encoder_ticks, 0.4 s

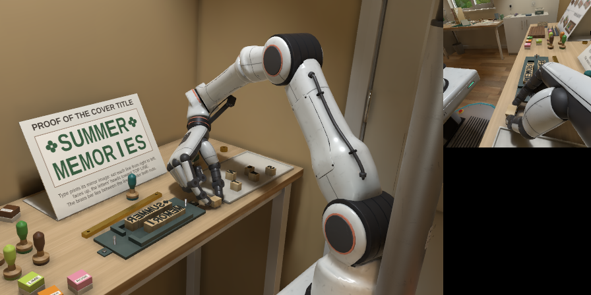R joints 18 37 85 -19 130 -145, 468 -42 27, -64 4 -77, 3 100 3, 9, tips 22 44 176, 22 86 178, 10 62 93, -14 58 82, -31 58 74. Torso joints 372. Base. Camera -209 731 571, 60 -71 -37, -75 -66 5
2249,2472,3019,1828,3531,399,9,22,44,176,22,86,178,10,62,93,-14,58,82,-31,58,74,372,0,0,2048

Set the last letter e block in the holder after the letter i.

2251,2440,3015,1808,3574,386,0,22,47,175,22,84,177,9,63,94,-15,60,83,-30,58,75,372,0,0,2048
